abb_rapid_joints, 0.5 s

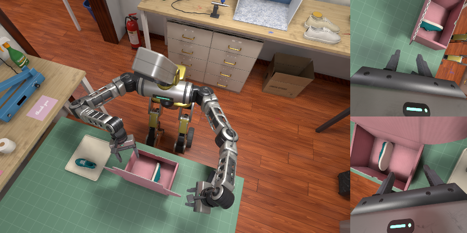R joints 95 40 -70 112 -96 88 47, 461 -89 967, 39 26 -88, 43 -90 -8, 76. L joints 104 30 -75 37 -70 104 -70, 583 238 1019, 3 -50 -86, -100 -6 0, 44. Torso joints 269. Base. Camera 684 198 1917, -46 -10 -88, -22 98 0
T_ROB_R: MoveAbsJ [94.6,39.9,-69.9,111.8,-95.6,87.8,47.1], vmax, fine, tool0;
T_ROB_R: g_MoveTo 76.3;
T_ROB_L: MoveAbsJ [103.7,29.9,-74.8,37.2,-69.9,104.4,-69.6], vmax, fine, tool0;
T_ROB_L: g_MoveTo 43.7;
Set_torso [269.0];
Set_base [0.0,0.0,0.0];

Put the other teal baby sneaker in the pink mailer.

T_ROB_R: MoveAbsJ [86.4,59.3,-61.3,110.8,-81.3,81.2,7.1], vmax, fine, tool0;
